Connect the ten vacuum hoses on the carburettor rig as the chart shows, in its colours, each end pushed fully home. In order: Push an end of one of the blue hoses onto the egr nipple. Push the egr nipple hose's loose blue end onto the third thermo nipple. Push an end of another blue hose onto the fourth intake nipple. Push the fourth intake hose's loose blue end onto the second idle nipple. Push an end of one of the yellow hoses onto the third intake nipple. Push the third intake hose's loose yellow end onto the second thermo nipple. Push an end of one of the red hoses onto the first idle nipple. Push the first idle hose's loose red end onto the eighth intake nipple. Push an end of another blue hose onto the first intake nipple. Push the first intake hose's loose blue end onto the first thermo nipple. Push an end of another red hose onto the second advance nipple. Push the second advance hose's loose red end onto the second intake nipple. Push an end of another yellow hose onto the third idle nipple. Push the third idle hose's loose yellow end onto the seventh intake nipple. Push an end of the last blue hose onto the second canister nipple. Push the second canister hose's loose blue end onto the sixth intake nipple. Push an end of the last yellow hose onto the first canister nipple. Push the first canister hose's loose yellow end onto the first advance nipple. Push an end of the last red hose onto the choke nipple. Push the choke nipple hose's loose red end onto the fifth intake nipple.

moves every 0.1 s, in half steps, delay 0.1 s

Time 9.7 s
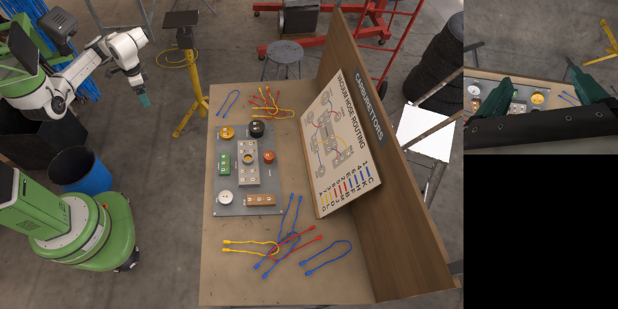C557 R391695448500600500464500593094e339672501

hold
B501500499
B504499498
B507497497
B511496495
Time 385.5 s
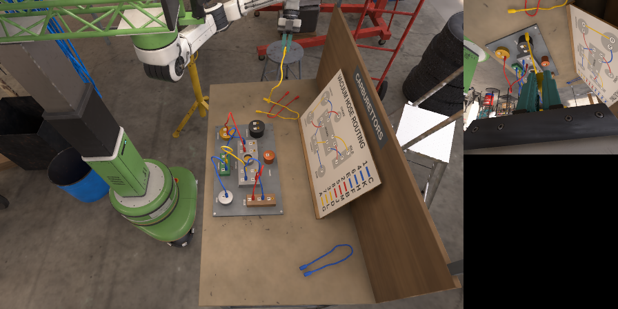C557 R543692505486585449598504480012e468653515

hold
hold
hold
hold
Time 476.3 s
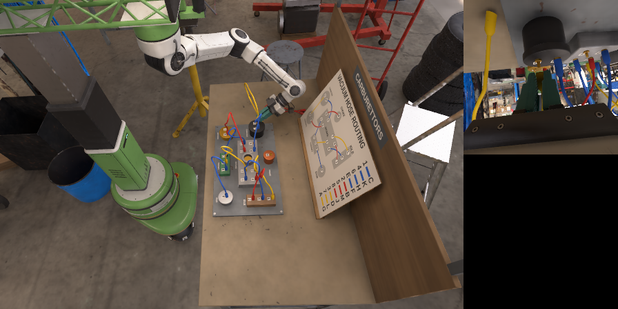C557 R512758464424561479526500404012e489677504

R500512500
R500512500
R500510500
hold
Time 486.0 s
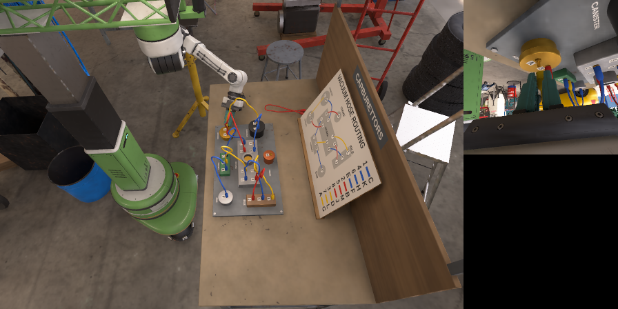C557 R473763462472574439591500458012e420678527

R502514501
R500512500
R500512500
R500510500
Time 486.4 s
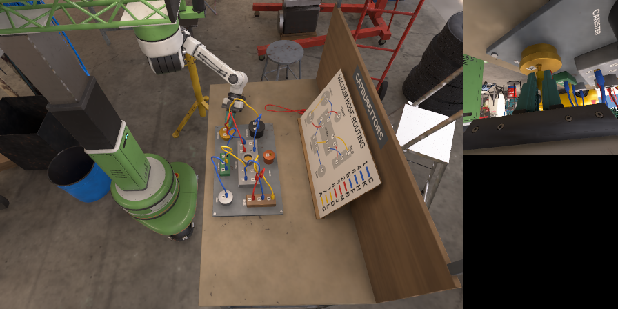C557 R473766462472574439591500458012e421679526

hold
hold
R502508501501500498500
R502512501
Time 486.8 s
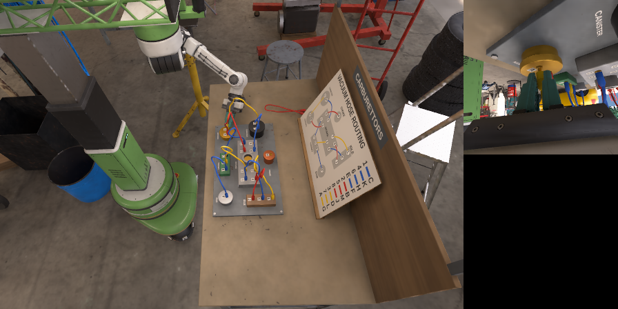C557 R473767462471573438591500458012e421680526

R502516501
R502522501
R502526501
R502530501
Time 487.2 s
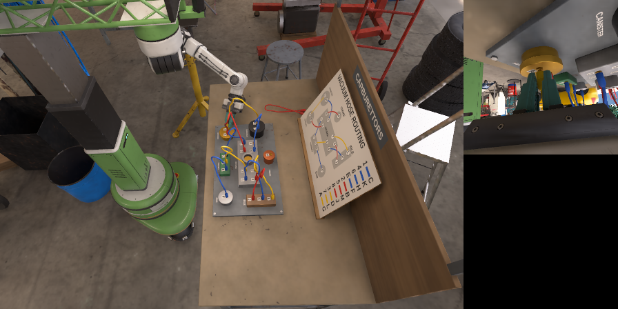C557 R473767462471572437591500458012e422680526

hold
hold
R502510501
R502500501
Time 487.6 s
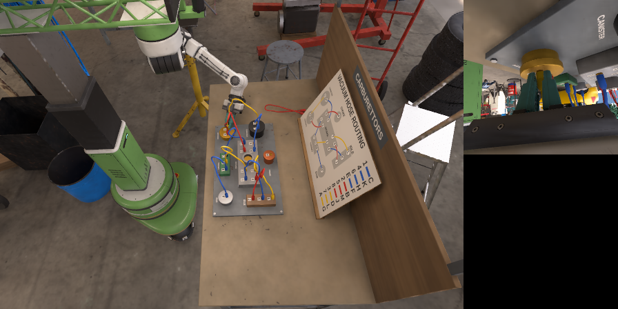C557 R473769462471572437591500458012e422681526

R502498501
hold
hold
hold
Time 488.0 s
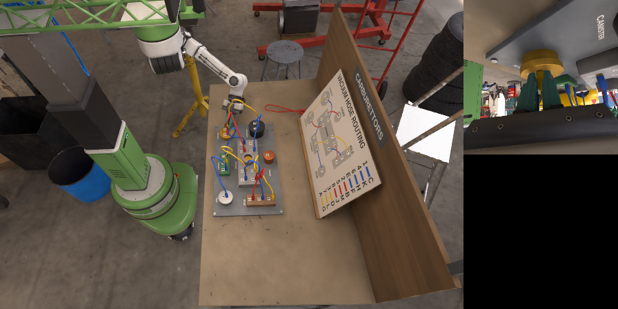C557 R473769462471574439591500458012e422680526

R502498501500500500514
hold
hold
hold
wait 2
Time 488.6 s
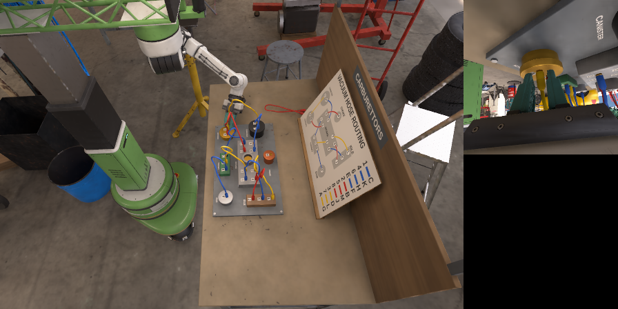C557 R473768462471574439591500458026e422680526

R501492506e494500499
R507482516
R511476524
R514476530501502498500
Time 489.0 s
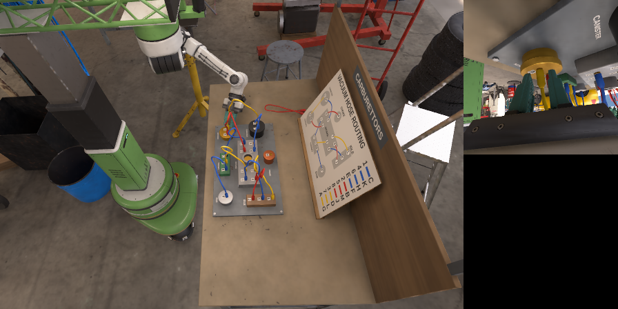C557 R474767464471574439591500458026e421679526

R519474533504506498500
R526472542507508497500
R531474548509512494500
R536476556510516492500e526474511
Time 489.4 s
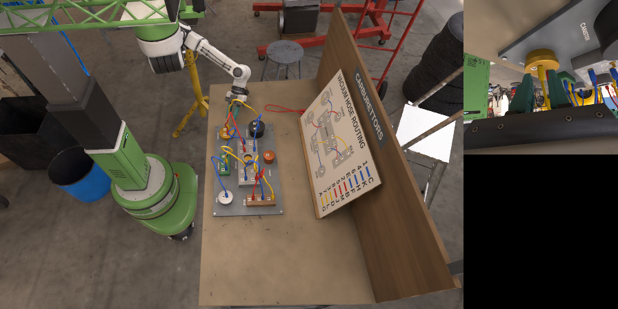C557 R479760472471576442589500454026e425672529

R541480559514518490500
R546484562516522489500
R549486561517526487500
R551490558516526486500
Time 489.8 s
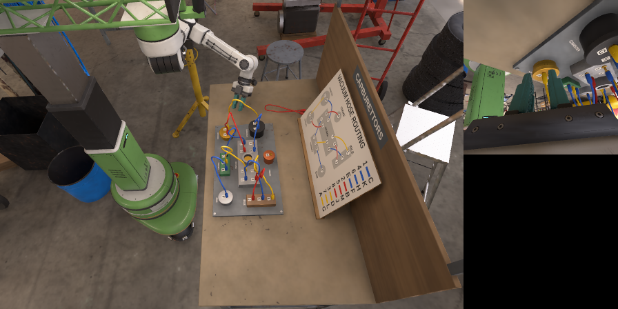C557 R488756485469584455581498441026e433666531

R550494552514528485500
R550498545514530485500
R550502536512530484500
R547504527511532483500e531500496
